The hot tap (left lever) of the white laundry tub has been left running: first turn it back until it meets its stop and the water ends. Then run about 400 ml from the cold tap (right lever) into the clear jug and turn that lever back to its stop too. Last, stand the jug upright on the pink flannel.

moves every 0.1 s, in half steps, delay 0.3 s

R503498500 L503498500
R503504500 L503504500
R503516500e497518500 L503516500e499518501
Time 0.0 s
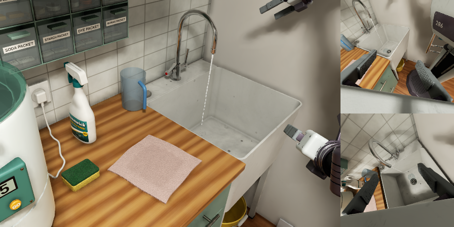C535 R602588550437565543574533558104e622506480 L590613387516546588587535466104e607610278

R501532499e497536497 L501532499e500534500
R501546499e496548498 L501546499e500548500
R501556499e496550507 L501556499e503554500
R503554497e497548506 L503554500e503552500
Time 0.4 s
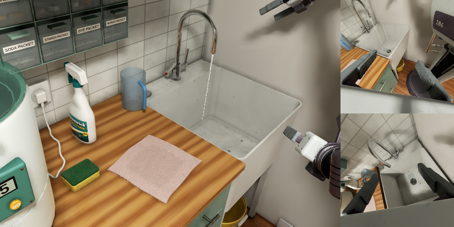C535 R602591550437565543574533558104e622507481 L590615387516546587587535466104e607612278

R504548499e497546503 L503548500e500546500
R503540500e497544497 L503540500e499542501
R503540500e497544497 L501540499e499544501
R501540499e497544497 L501542499e499544501
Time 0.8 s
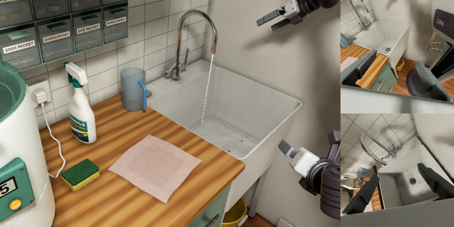C535 R602601550437565543574533558104e622516482 L590626387516546588587535466104e607621278

R501540499e497544497 L501542499e500544500
R501532499e497542491 L503534500e496538501
R503520500e498532489 L503518500e494526500
Re499514493
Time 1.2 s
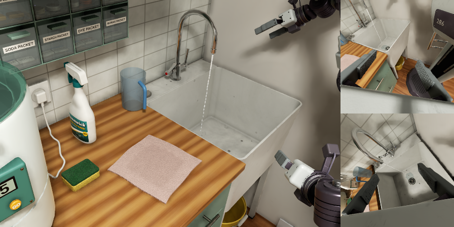C535 R602610550437565543574533558104e622525481 L590634387516546588587535466104e607630278

hold
hold
hold
hold
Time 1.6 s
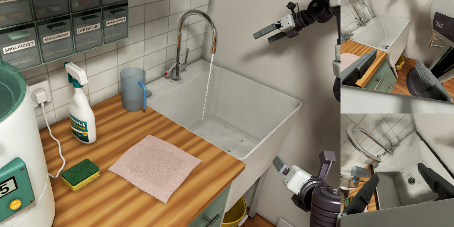C535 R602613550437565543574533559104e622531480 L590638387516546588587535466104e606635278

R496504498500500500460
R484512498501500499460
R468524498501500499460
R451536497503500497460
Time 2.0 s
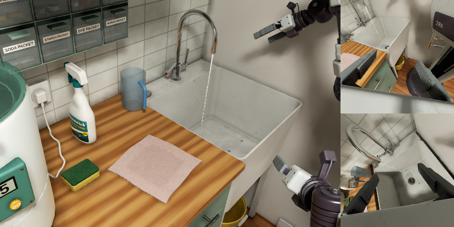C535 R602614550437565543574533559104e622531480 L590638387516546587587535466104e606635278

R434548494504500496460
R422556491506500495460
R417558485504498493460
R416560478504498493460
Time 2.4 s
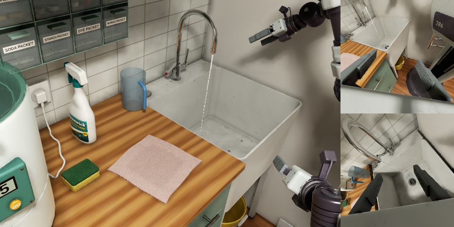C535 R594619550438566543575531559076e615533481 L590638387516546587587535466104e606635278

R415558473506500495460
R415556471507500493460
R416556469507500493464
R415556471506500492500e415588413
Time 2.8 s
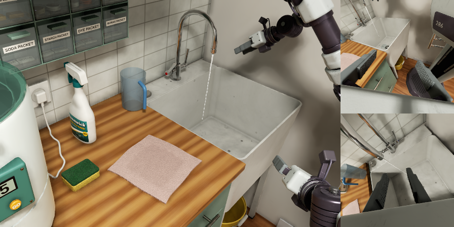C535 R577631547441567545576525560040e597544477 L590638387516546587587535466104e606635278

R415554473506502492500e425594406
R413552478506502492500e436598403
R411552485506504492500e448602409
R411550496506504492500
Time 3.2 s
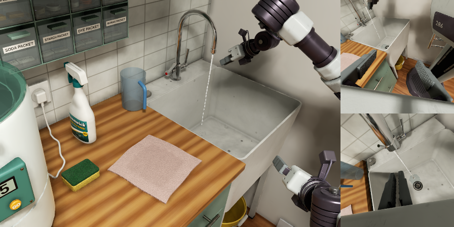C535 R560643541445568548577518561004e578559464 L590638387516546587587535466104e607635278

R412546514506506492500
R414544531506506489500
R419538551506508489500
R426532567506510492500
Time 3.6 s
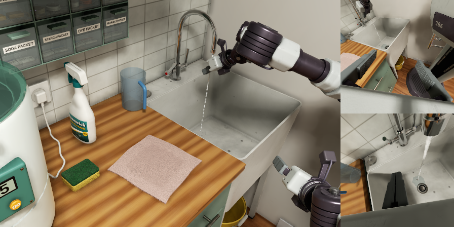C535 R542653539451570552579511560000e568578448 L590638387516546588587535466104e607635278

R435526577504510493500
R444520580503508494500
R455512575503506494500
R464506564503504497500
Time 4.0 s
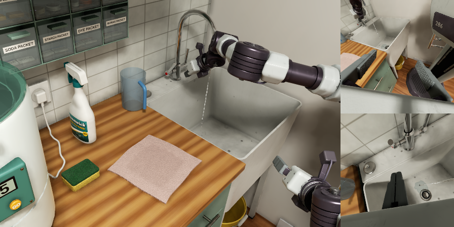C535 R524662551460572557583503555000e563594452 L590638387516546588587535466104e607635278

R473498550
R479492536
R482486528501502501500
R484482521
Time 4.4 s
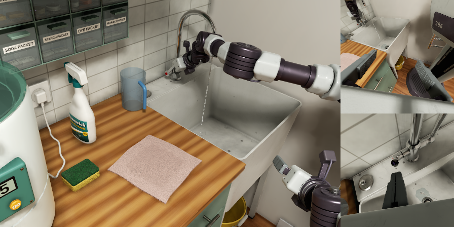C535 R516665563463572559585500553000e563598463 L590638387516546587587535466104e607635278

R485480519
R487484518
R491488514
R494490511
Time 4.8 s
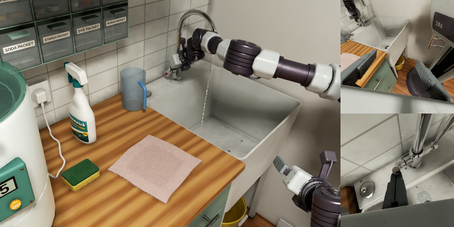C535 R512664567464572559585500552000e564599470 L590638387516546588587535466104e607635278

hold
hold
hold
hold
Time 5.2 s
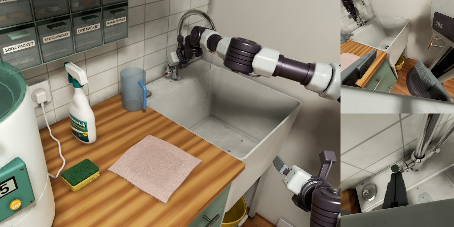C535 R510662569464572559586501552000e565598473 L590638387516546588587535466104e607635278

hold
hold
hold
hold
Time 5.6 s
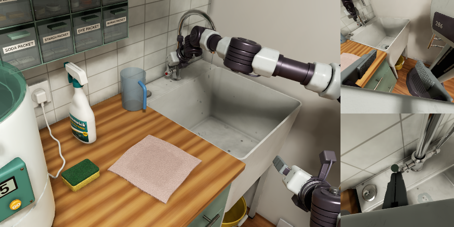C535 R510662569464572559586501552000e565598473 L590638387516546588587535466104e607635278

hold
hold
hold
hold
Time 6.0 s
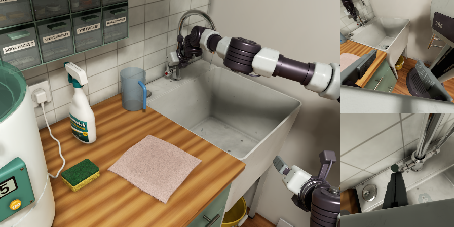C535 R510662569464572559585501552000e565598473 L590638387516546588587535466104e607635278

hold
hold
hold
hold
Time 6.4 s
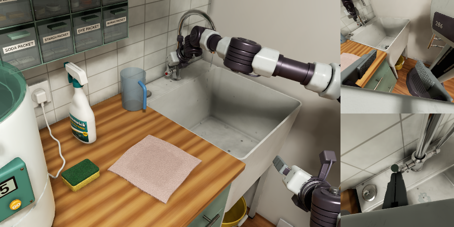C535 R510662569464572559585501552000e565598473 L590638387516546588587535466104e607635278

hold
hold
hold
hold
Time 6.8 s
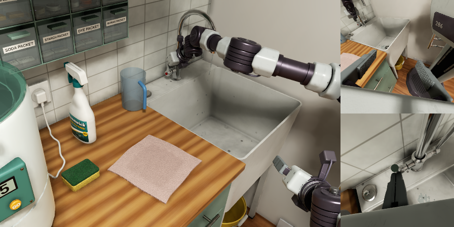C535 R510662569464572559585501552000e565598473 L590638387516546588587535466104e607635278

hold
hold
hold
hold
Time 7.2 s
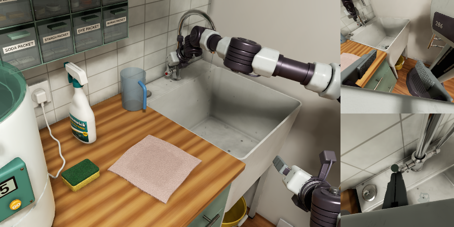C535 R510662569464572559585501552000e565598473 L590638387516546588587535466104e607635278

hold
hold
hold
hold
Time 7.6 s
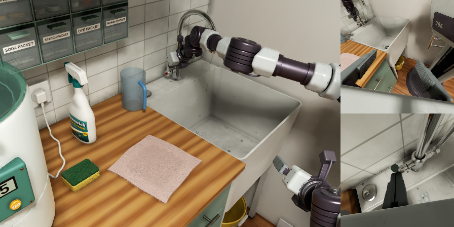C535 R510662569464572559585501552000e565598473 L590638387516546588587535466104e607635278

hold
hold
hold
hold
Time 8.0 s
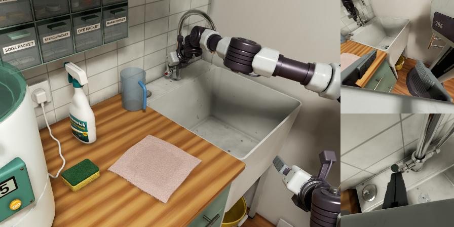C535 R510662569464572559585501552000e565598473 L590638387516546588587535466104e607635278

hold
R503494506
R501494507
R498494510
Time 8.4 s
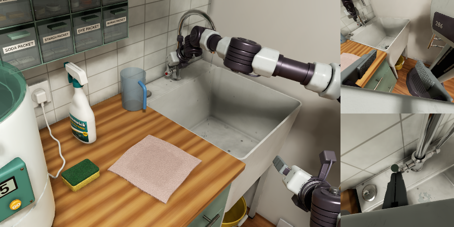C535 R510662569464572559585501552000e565598473 L590638387516546588587535466104e607635278

R497494511
R495494513
R494494514
R494494514
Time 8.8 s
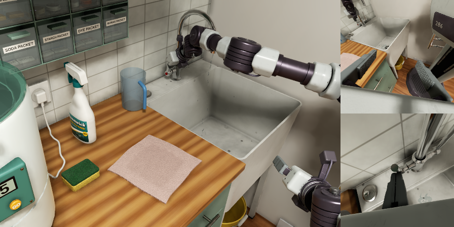C535 R509662570464572559585501552000e565599474 L590638387516546588587535466104e607635278

R494496514
R494496514
R494498514
R491496517
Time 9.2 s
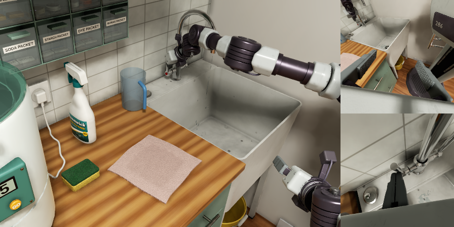C535 R508662571464572559585501552000e566599476 L590638387516546588587535466104e607635278

R488496519 L500500503
R500502503500500500500
hold
hold
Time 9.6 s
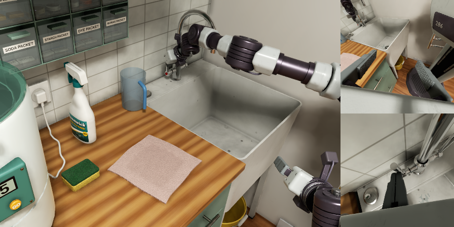C535 R507662571464573559586500551000e567599479 L591638386516546588587536466104e607635278

hold
hold
L504498502
R508496500
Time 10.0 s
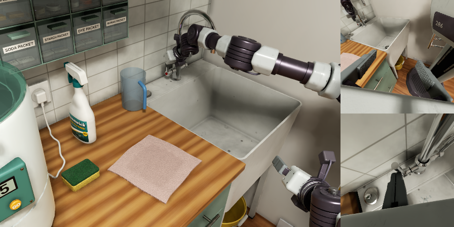C535 R507662571464573559586500551000e566599478 L590638387516546588587535466104e606635278

R520488489 L501498501
R529480475
R532474467
R526478470
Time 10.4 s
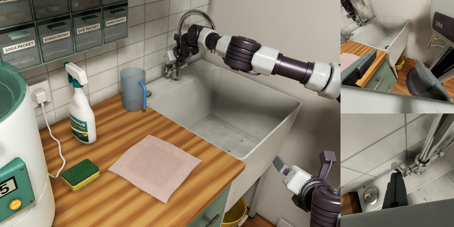C535 R507662571464573559586500552000e566599477 L590638387516546587587535466104e607635278

hold
hold
hold
hold
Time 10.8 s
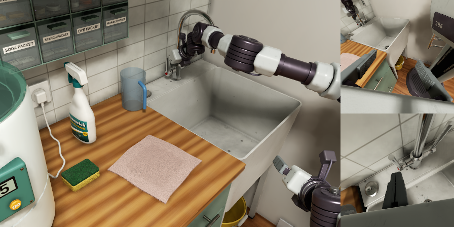C535 R512658565464572559586501552000e565595469 L590638387516546588587535466104e606635278

R504498499
hold
R502496493500498500540
R498496486500496500540
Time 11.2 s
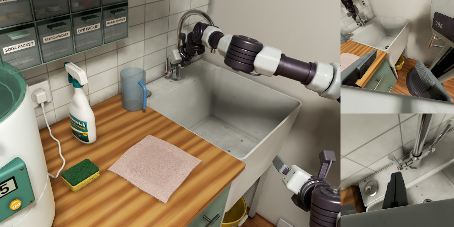C535 R512658566464573559586500552000e565595468 L590638387516546587587535466104e607635278

R495494472499490499540
R492492450497484500540
R491490429496478498540
R490488405494472497500
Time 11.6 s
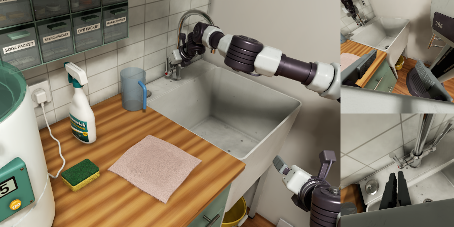C535 R512658564463573558585500553010e564595467 L590638387516546587587535466104e607635278

R493486391496468496500
R496486385495466494500
R496486385495466494500
R494486385495466494500
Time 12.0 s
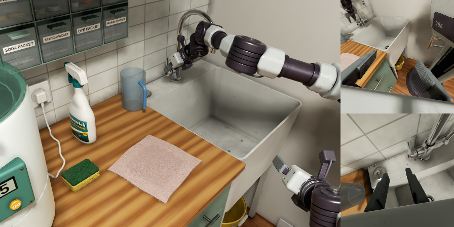C535 R509656546455575548573501568051e564591456 L590638387516546587587535466104e606635278

R485486385495464494500
R474486385495462494500
R464488389495462494500
R454490392497464494500e508486476
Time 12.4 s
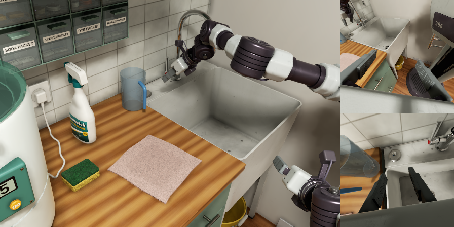C535 R508654526449578536558500582055e565588446 L590638387516546587587535466104e606635278

R449490405497468494500
R451490422497472497500
R462494442497478497500
R474496464499486499500
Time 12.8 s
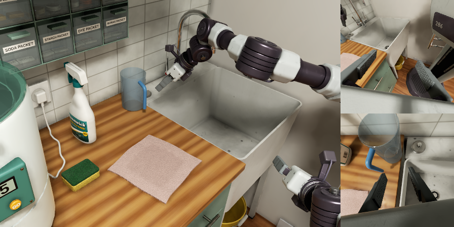C535 R498652502444581519533501594055e567584437 L590638387516546588587535466104e606635278

R486496480500492500500
R496498490
hold
hold
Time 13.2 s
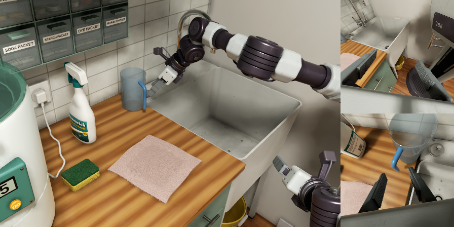C535 R491651494444582512523501597055e567584437 L590638387516546588587535466104e606635278

hold
hold
hold
R504498504
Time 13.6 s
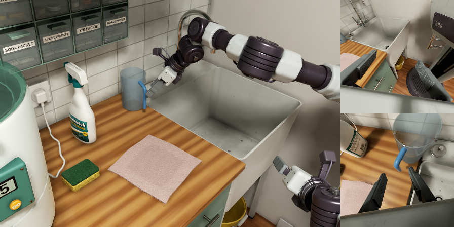C535 R491651493444582512522501598055e567584437 L590638387516546588587535466104e606635278

hold
hold
hold
R501502501
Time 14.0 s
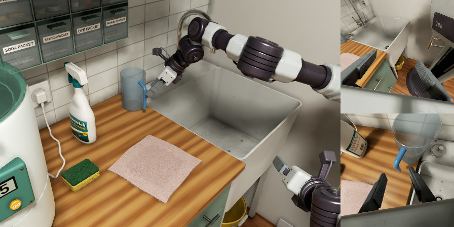C535 R491651493444582512522501598055e567584437 L590638387516546588587535466104e606635278

R497508503
R490518504
R484526504
R479534504
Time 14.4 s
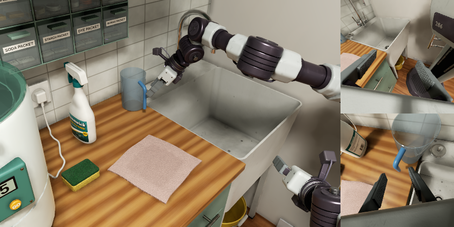C535 R491651494444582512522501598055e567584437 L590638387516546588587535466104e606635278

R474538505
R476538506
R480532505
R489522502
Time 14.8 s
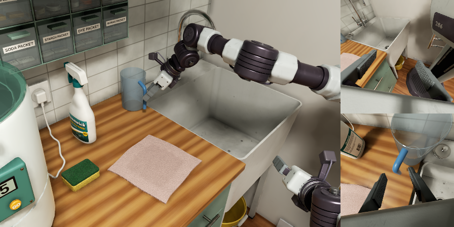C535 R487657494444582512522501598055e566587439 L590638387516546588587535466104e606635278

R494512503
R499504501
hold
hold
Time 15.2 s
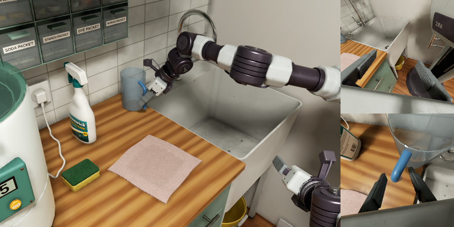C535 R483663495444582512522501598055e564592442 L590638387516546588587535466104e606635278

hold
hold
hold
R504498499
